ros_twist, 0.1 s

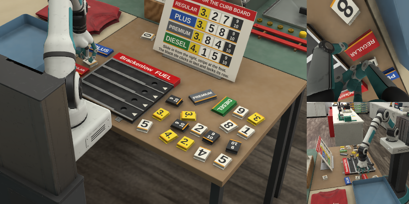R 523 319 51, -1 0 -100, 100 -2 -1, 63, tips 0 -53 147, -20 7 93, 19 27 146, -19 27 146, 13 4 121. Base. Camera -823 -895 1280, 65 42 -63, 54 -84 0

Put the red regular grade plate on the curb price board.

twist: {linear: {x: -0.005, y: -0.001, z: -0.077}, angular: {x: 0.02, y: 0.04, z: 0.00}}
gripper: {position: 0.063}
thumb: {thumb_x: 0.000, thumb_y: 0.000, thumb_z: 0.000}
index: {index_x: 0.000, index_y: 0.000, index_z: 0.000}
middle: {middle_x: 0.000, middle_y: 0.000, middle_z: 0.000}
ring: {ring_x: 0.000, ring_y: 0.000, ring_z: 0.000}
little: {little_x: 0.000, little_y: 0.000, little_z: 0.000}
cmd_vel: {linear: {x: 0.000, y: 0.000}, angular: {z: 0.00}}
